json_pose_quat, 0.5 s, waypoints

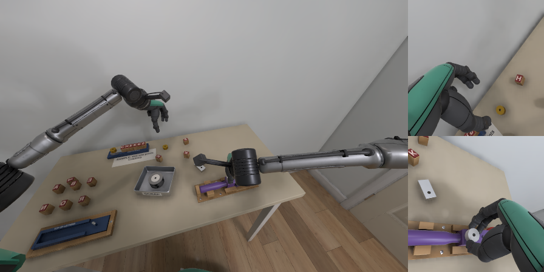R 431 -27 66, -1 1 -100, 100 -6 -1, 18, tips 15 30 124, 24 63 126, 6 63 125, -10 43 56, -22 42 51. L 592 279 152, 0 1 -100, -100 -1 0, 63, tips 15 -8 125, 24 -85 125, 6 -86 126, -10 -40 66, -21 -39 59. Base. Camera 149 14 491, 75 13 -65, 16 -99 -2
{"right": {"position": [0.431, -0.027, 0.066], "rotation": [0.008, -0.727, -0.687, 0.001], "gripper": 0.018, "thumb": [0.015, 0.030, 0.124], "index": [0.024, 0.063, 0.126], "middle": [0.006, 0.063, 0.125], "ring": [-0.010, 0.043, 0.056], "little": [-0.022, 0.042, 0.051]}, "left": {"position": [0.592, 0.279, 0.152], "rotation": [0.003, -0.711, 0.703, 0.002], "gripper": 0.063, "thumb": [0.015, -0.008, 0.125], "index": [0.024, -0.085, 0.125], "middle": [0.006, -0.086, 0.126], "ring": [-0.010, -0.040, 0.066], "little": [-0.021, -0.039, 0.059]}, "base": [0.000, 0.000, 0.000]}

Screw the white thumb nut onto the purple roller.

{"right": {"position": [0.432, -0.027, 0.066], "rotation": [0.001, -0.987, -0.162, 0.002], "gripper": 0.003, "thumb": [0.017, 0.040, 0.121], "index": [0.023, 0.057, 0.123], "middle": [0.006, 0.058, 0.123], "ring": [-0.011, 0.042, 0.056]}, "left": {"thumb": [0.015, -0.007, 0.125], "middle": [0.006, -0.085, 0.126]}}
